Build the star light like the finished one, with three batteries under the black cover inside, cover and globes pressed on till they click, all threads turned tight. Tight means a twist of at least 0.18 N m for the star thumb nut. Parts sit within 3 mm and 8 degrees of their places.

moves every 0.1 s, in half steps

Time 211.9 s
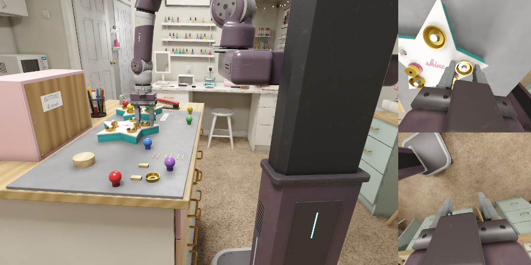C520 R625544513500600500512500599063e623420491 L445574473500600500600500498044e463450463

L505444484500496500500
L513452461500482500500
L521478435500468500500
L522496421500462500500
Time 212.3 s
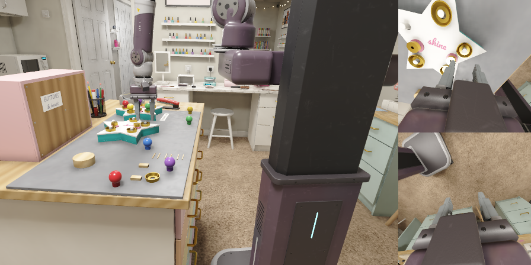C520 R626544513500600500512500599063e623420491 L448566464499600500599500514044e465441457

L522502417500462500500
L526504416498462498500
L526504416498462498503
L526504414500460500500
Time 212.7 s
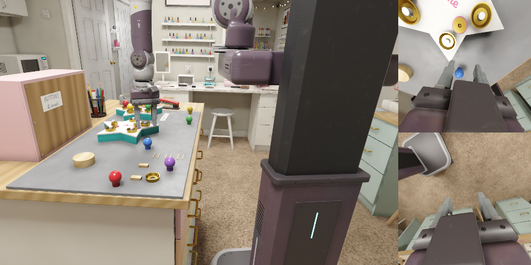C520 R625544513500600500512500599063e623420491 L453567446500600500591500541047e462441446

L524502416500460500500
L526502416500462500500
L526504416500460500500
L524504416500460500500
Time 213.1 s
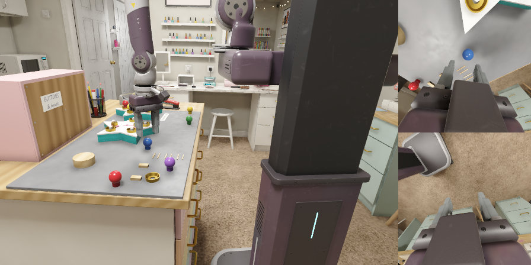C520 R625544513500600500512500599063e623420491 L458568429500600501576500565047e462441430

L526504416500462500500
L526504416498460500500
L526504418498460500500
L524504416498460500500
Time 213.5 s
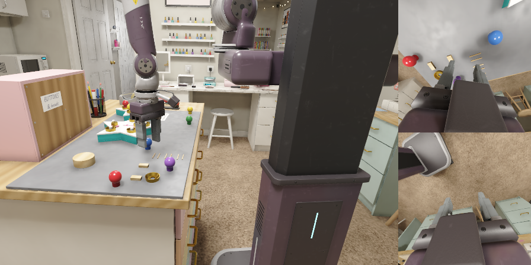C520 R625544513500600500512500599063e623420491 L463569411500600501554500584047e464442413

L526504416498462500503
L526504414498462500500
L526506416500462500500
L522512423500462500500
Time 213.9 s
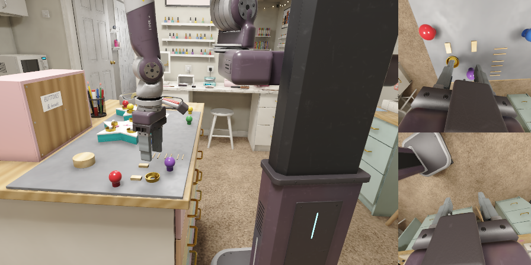C520 R625543513500600500512500599063e623420491 L468570393499600501528499596050e470443396

L519518435498462498500
L511530455498468498500
L508540475498476500500
L505528490498486502500
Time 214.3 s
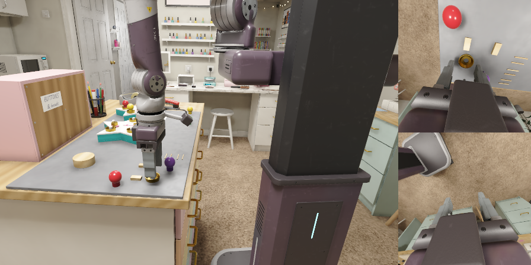C520 R625543512500600500512500599063e623420491 L471577385500600500507500600050e473449388

L502510498
L500500500500500500500
hold
hold
hold
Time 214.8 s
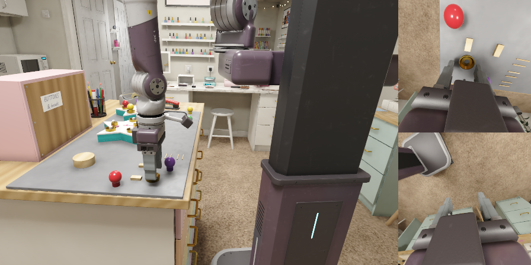C520 R625543513500600500512500599063e623420491 L471578385500600500507500600050e473451387

hold
L500498502
hold
L500500502
hold
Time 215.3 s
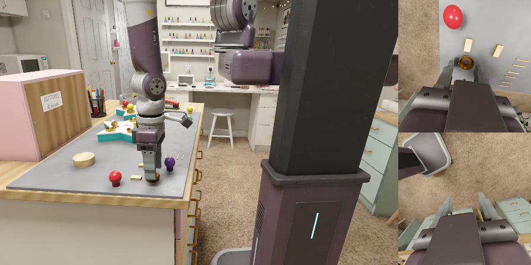C520 R625543513500600500512500599063e623420491 L470578385500600500507500600050e473451387

hold
L502498500
L500506502
L493522508
L493526508
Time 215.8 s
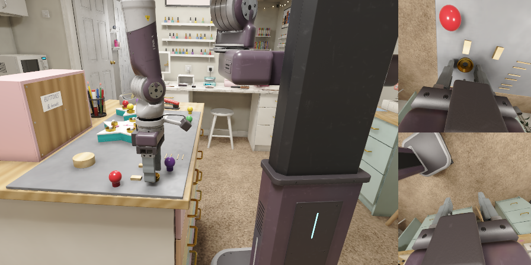C520 R626543513500600500512500599063e623420491 L470581386500600500507500600050e472453388

L496518504
L498508500
hold
L502498500
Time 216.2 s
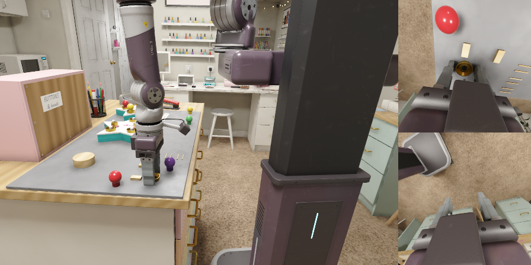C520 R625543513500600500512500599063e623420491 L469583386500600500507500600050e471456388

hold
L502498500500500500482
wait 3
L502498500500500500493
hold
hold
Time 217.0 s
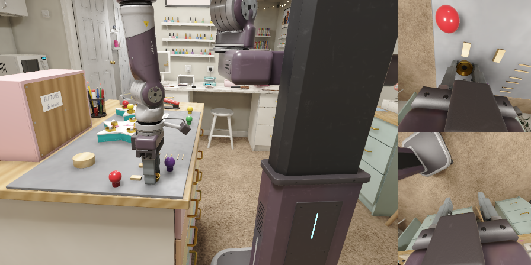C520 R625543513500600500512500599063e623420491 L469583386500600500507500600038e471456388

L493474514
L482452531500504500500
L464456560500510500500
L448472584500512500500
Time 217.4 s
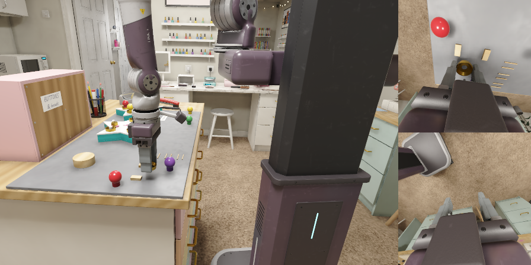C520 R626543512500600501512499599063e623420491 L465576392500600500510500600038e468449395

Re500500498 L441482596500514500500e447484588
Re500500496 L439484598502514500500e447486588
Re500500496 L439484596502514500500e453486589
L441482596502514500500
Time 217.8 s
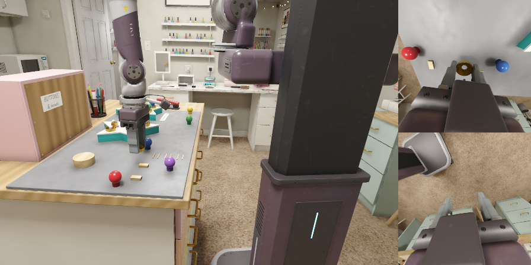C520 R625544513500600500512500599063e623420491 L454573410500600499518501598038e457445414

L441482596502516500500
L437482598502516500500
L435480598500514502500
L437482598500514502500
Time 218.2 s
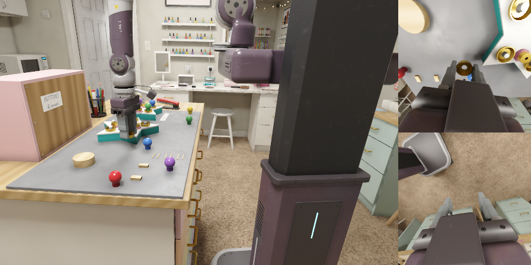C520 R625544513500600500512500599063e623420490 L440569433500600500530500596038e454443432

L439484600502514500500
L441488598502514500500
L441490598502514500500
L441492600502516500500
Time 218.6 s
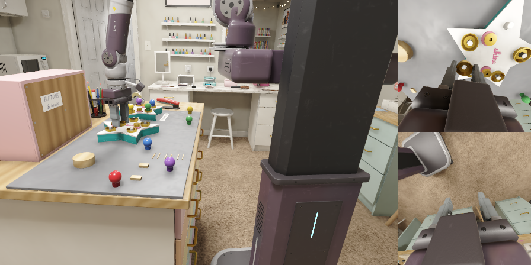C520 R625544513500600500512500599063e623420490 L426566453500600499539501592038e453445447

L441496598502514500500
L441498594502514502500
L450502581502512502500
L463506562502510500500
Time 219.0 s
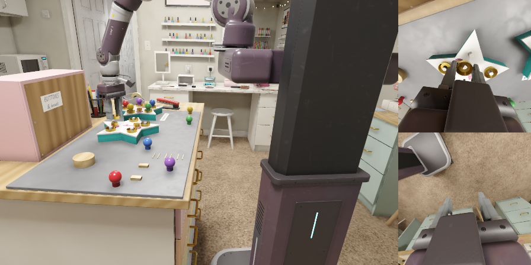C520 R625544513500600500512500599063e623420490 L414567473500600499548501588038e452453458

L482504533
L495500510
hold
hold
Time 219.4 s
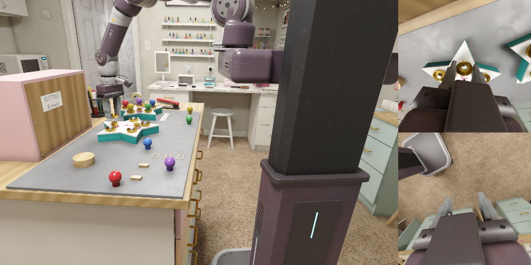C520 R625544513500600500512500599063e623420490 L411567477501600500550500587038e452456460

hold
hold
L500502496
L500506494
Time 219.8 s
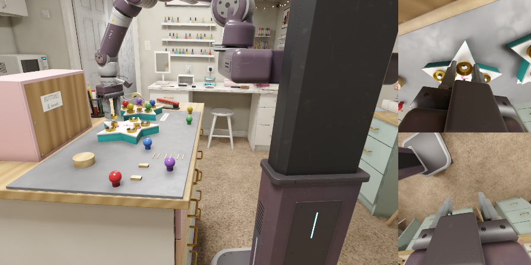C520 R625544513500600500512500599063e623420490 L411568477501600500550500587038e452457460

L502508494
L502506496
L502508498
L502510498
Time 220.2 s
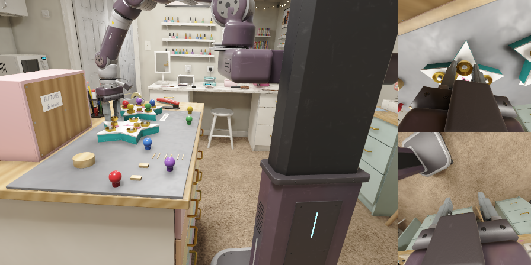C520 R625544513500600500512500599063e623420490 L411570476500600500550500587038e451459460

L502512498
L502512498
L502512498
L502510498
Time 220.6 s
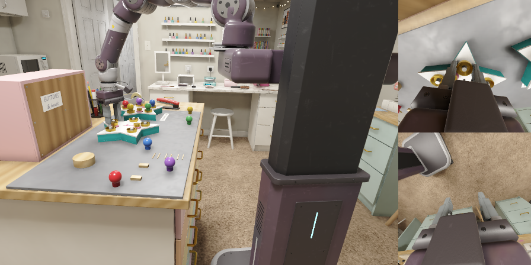C520 R625544513500600500512500599063e623420490 L411573476501600500550500587038e451461460

L502506498
L502500500500500502510
L502498500500500502506
hold
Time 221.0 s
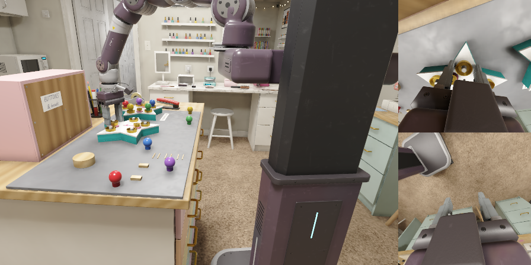C520 R625544513500600500512500599063e623420490 L411574477500600500550500587048e451462460

hold
hold
hold
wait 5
L502496496
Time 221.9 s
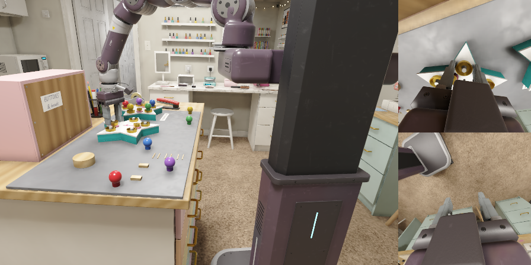C520 R625544513500600500512500599063e623420490 L411574477500600500550500587044e451462460

hold
hold
hold
L506472496
L513448489
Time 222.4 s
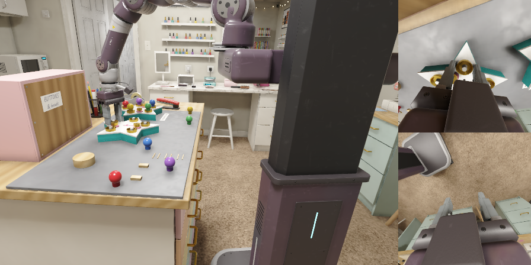C520 R625544513500600500512500599063e623420490 L411572476500600500550500587044e451460460

L535452466
L560474444
L573490431
L575498427
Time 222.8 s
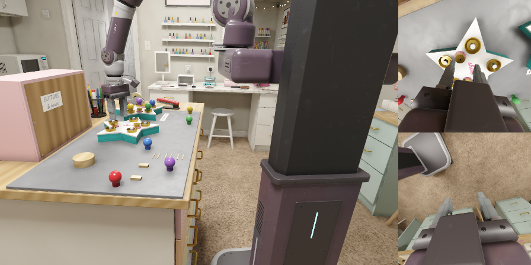C520 R625544513500600500512500599063e623420490 L422566466499600500550500586044e454448455

L577502427
L577502429
L577504427
L577506427
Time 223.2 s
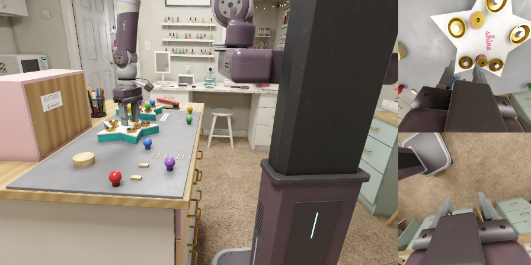C520 R625544513500600500512500599063e623421490 L438567452499600500550500587044e456442447

L575510429
L573512431
L562512442
L545506457
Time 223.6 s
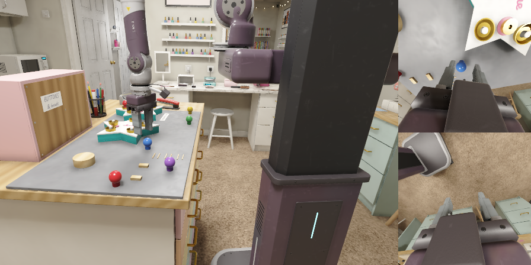C520 R625544513500600500512500599063e623420490 L453569438500600501550500586044e457442437

L524502478
L509500493
hold
hold
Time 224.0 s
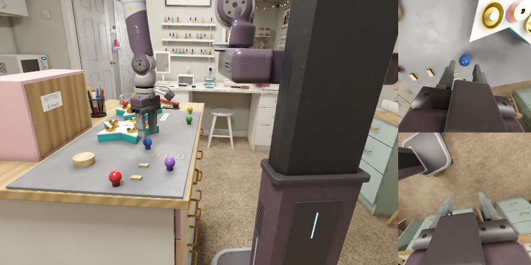C520 R625544513500600500512500599063e623420490 L456570435500600500550500586044e457443435

hold
hold
L500516498
L498532500
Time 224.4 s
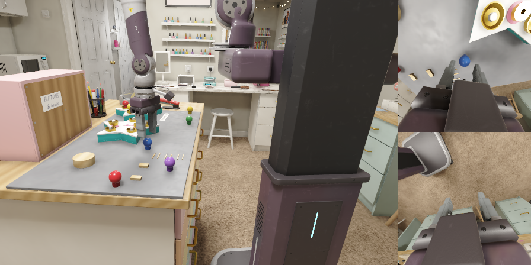C520 R625544513500600500512500599063e623420490 L456571435500600500550500586044e456444435

L500540500
L500536500
L502524498
L502510498
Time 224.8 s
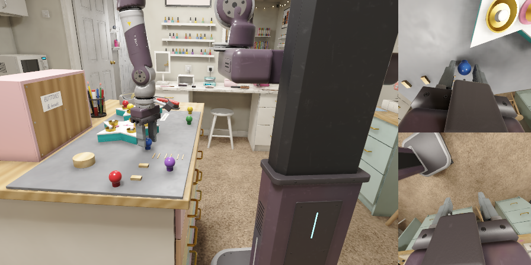C520 R625543513500600500512500599063e623420490 L456578435500600500550500586044e454452435

hold
hold
L502498500500500500471
hold
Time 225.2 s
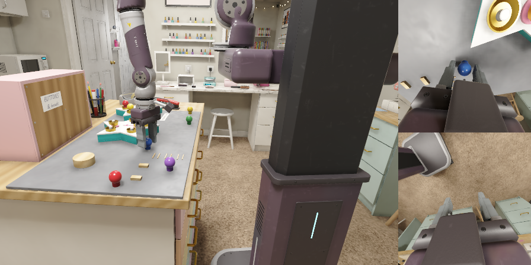C520 R625544513500600500512500599063e623420490 L456579435500600500550500587032e454452435

hold
hold
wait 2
L496474504500504500500
L491450509500510500500
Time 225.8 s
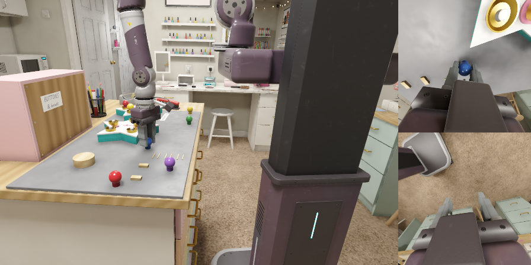C520 R625544513500600500512500599063e623421490 L455577435500600500551500586029e454450436

L480440521500522500500
L470446530500532500500
L459456541500536500500
L452470547500538500500
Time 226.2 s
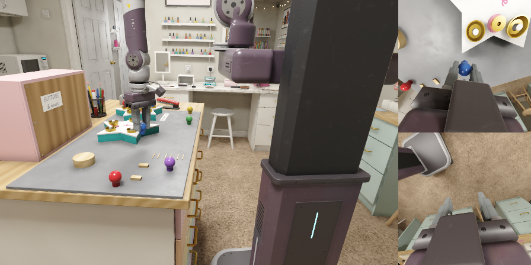C520 R626544513500600500512500599063e623420490 L449566442500600500568500574029e458440440

L450482549500538500500
L454490547500536500500
L461494539502530500500
L468496532502522500500
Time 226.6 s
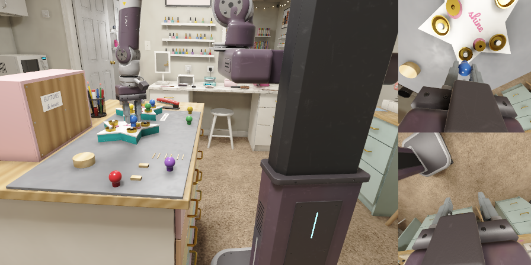C520 R625544513500600500512500599063e623420490 L439564451500600500584500554029e457439447

L485500517502512500500
hold
L502498498
hold
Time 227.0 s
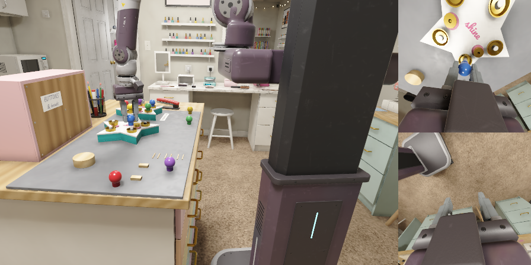C520 R625544513500600500512500599063e623420490 L436564454500600500587500549029e457440448

hold
L504502498
L504506500
L504508500
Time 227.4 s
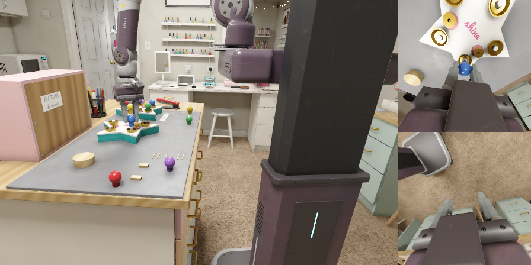C520 R625544513500600500512500599063e623420490 L437565454500600500587500549029e457441448

L504508498
L502508498
L502508498
L502508498
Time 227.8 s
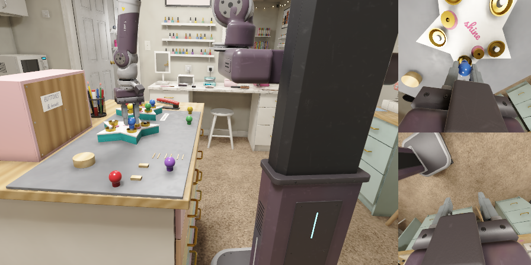C520 R625544513500600500512500599063e623420490 L437567454500600500587500549029e456443448

L502506498
L500508498
L500510498
L502506498
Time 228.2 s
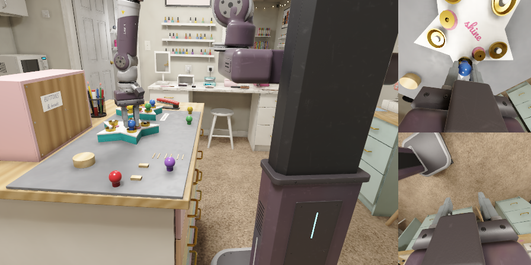C520 R625544513500600500512500599063e623420490 L437569454500600500587500549029e455445449

L502502498
hold
hold
L502512498
L502520498
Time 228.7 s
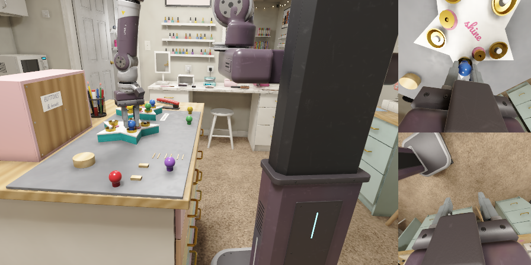C520 R626544513500600500512500599063e623420490 L437569454500600500587500549029e455445449

L502522498
L502520498
L502510498
L502502498
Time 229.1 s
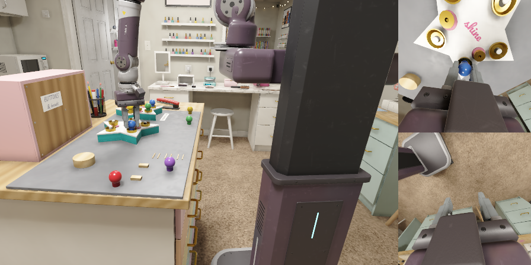C520 R626544513500600500512500599063e623421491 L437570454499600501587500549029e455446449

L502500498
hold
hold
L502500498500500500512
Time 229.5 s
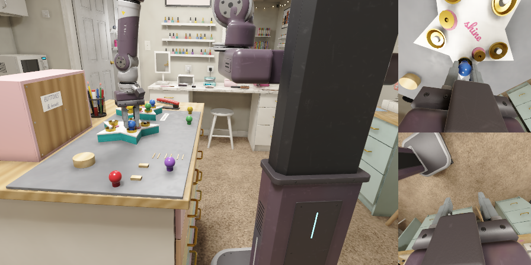C520 R625544513500600500512500599063e623420490 L437570454500600500587500549029e455445449

hold
hold
hold
L502492498
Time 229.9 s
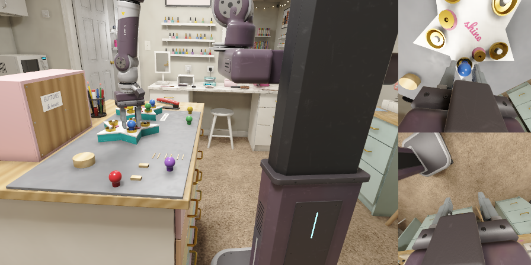C520 R625543513500600500512500599063e623420490 L437570454500600500587500549041e455445449

L502470498
L507448492
L522448470
L544464445
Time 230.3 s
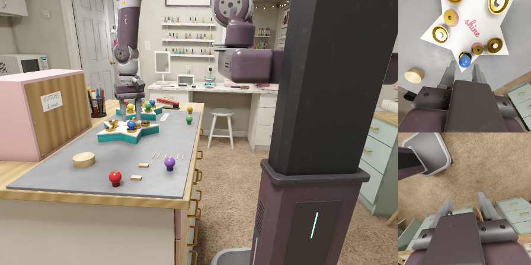C520 R625544513500600500512500599063e623420490 L439562452500600500587500549041e458438446

L558486426
L562504418
L564514416
L564518416
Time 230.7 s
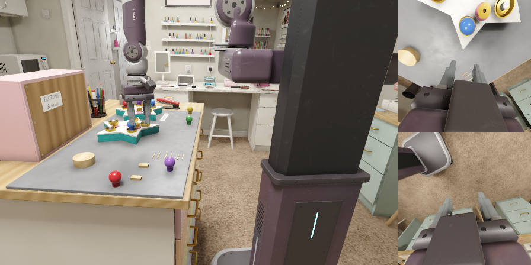C520 R625543513500600500512500599063e623420490 L451561436500600500587500549041e461435435

L566518417500500500500
L566518419
L566518417498500500500
L566518415
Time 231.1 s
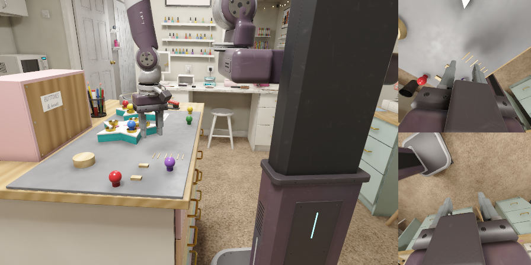C520 R625543513500600500512500599063e623420490 L465565418499600501587500549041e462438417

L564516416
L564516420
L555516434
L540512451
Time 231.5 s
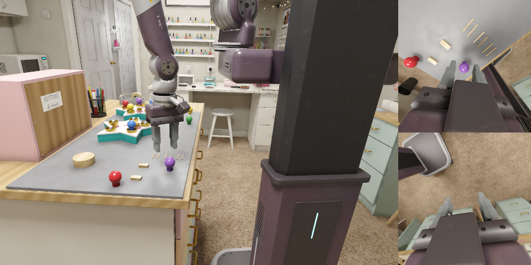C520 R625543513500600500512500599063e623420490 L477569402499600501587500549041e470442397

L522506474
L507502490
hold
hold
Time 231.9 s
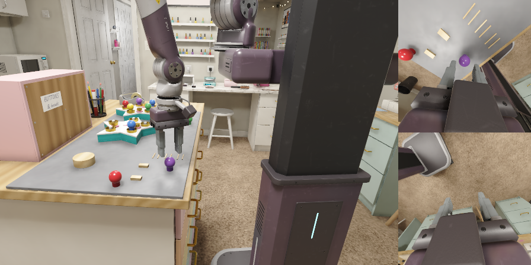C520 R626543513500600500512500599063e623420490 L480570399499600501587500549041e472444393

hold
hold
hold
L500500500
Le486502495
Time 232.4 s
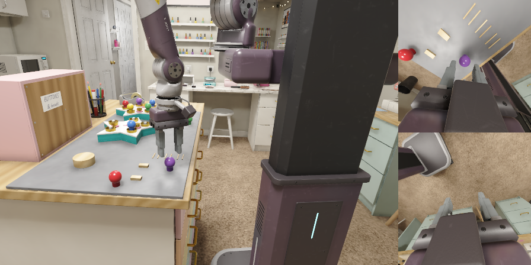C520 R625543513500600500512500599063e623420490 L480570399500600500587500549041e472444393

hold
hold
hold
L500516502
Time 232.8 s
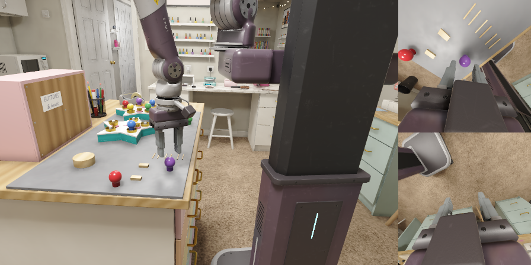C520 R625543513500600500512500599063e623420490 L479570399500600500587500549041e471444393

L500532502
L500538502
L500536500
L502524500
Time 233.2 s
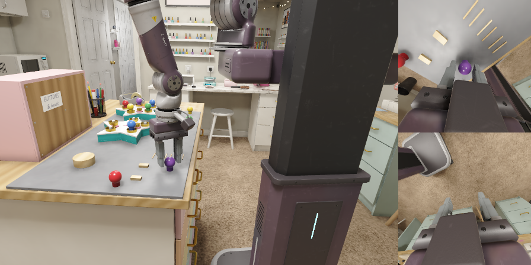C520 R625543513500600500512500599063e623420490 L479578399500600500587500549041e469452392

L502510500
hold
L502500500
L502500500500500500474
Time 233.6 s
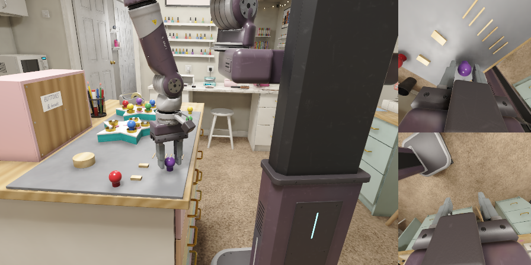C520 R625543513500600500512500599063e623420490 L479579399500600500587500549041e468454391

hold
L500498500
hold
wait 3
L493478516500502500500
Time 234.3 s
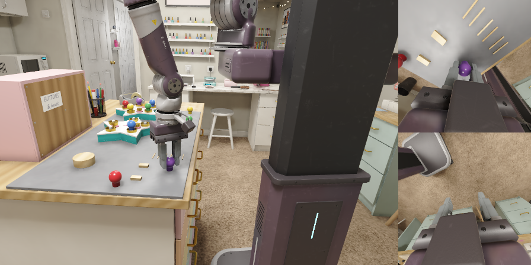C520 R625543513500600500512500599063e623420490 L479579399500600500587500549029e468454391

L483458537500506500500
L471460566500512500500
L461474589500514500500
L454480603500516500500
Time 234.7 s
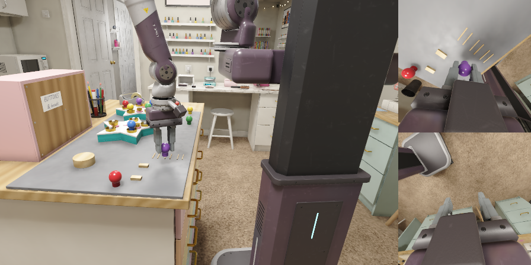C520 R626543512500600501512499599063e623420490 L473572412500600499590500543029e462446409

L454482603502516500500
L455482601504518500500
L455480599504518500500
L455480601502516500500
